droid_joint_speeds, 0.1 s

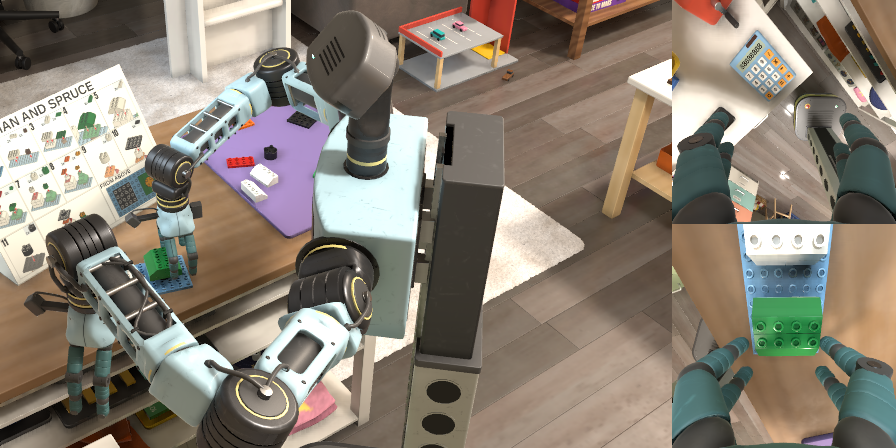R joints 79 51 -96 113 -103 80 -55, 424 -180 51, 1 -2 -100, 47 -88 2, 73, tips 19 -44 131, 19 45 131, -19 44 131, -19 -44 131. L joints 151 77 -130 120 111 -102 131, 369 324 287, 0 0 -100, 0 -100 0, 112, tips 19 66 131, 19 -66 131, -19 -66 131, -19 66 131. Torso joints 643. Base. Camera -25 1112 1231, 8 -77 -63, -99 -13 3

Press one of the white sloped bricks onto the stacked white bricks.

[0.21, 0.09, 0.15, 0.12, 0.26, 0.28, -0.03, 0.31, 0.000, -0.015, 0.000, 0.000, 0.014, 0.000, 0.000, 0.012, 0.000, 0.000, -0.013, 0.000, 0.00, 0.01, 0.00, 0.00, 0.00, 0.00, 0.00, 0.00, 0.000, 0.000, 0.000, 0.000, 0.000, 0.000, 0.000, 0.000, 0.000, 0.000, 0.000, 0.000, 0.000, 0.000, 0.000, 0.00]
